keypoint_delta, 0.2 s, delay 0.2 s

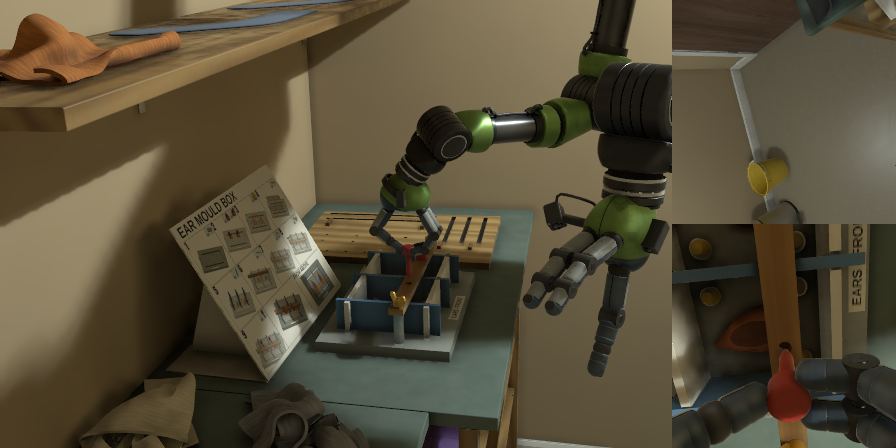R 103 542 1442, 1 100 -1, 96 -1 -27, 12, tips 0 -15 129, 12 14 130, -12 14 130. L 211 365 739, -52 69 -50, 50 72 48, 126, tips 0 75 145, 12 -74 147, -12 -74 147. Base. Camera 690, -2 31 95, 100 5 0

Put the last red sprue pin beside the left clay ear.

R499511501513500495489500502t500505497i500495498m500496498 L500500500 B500500500
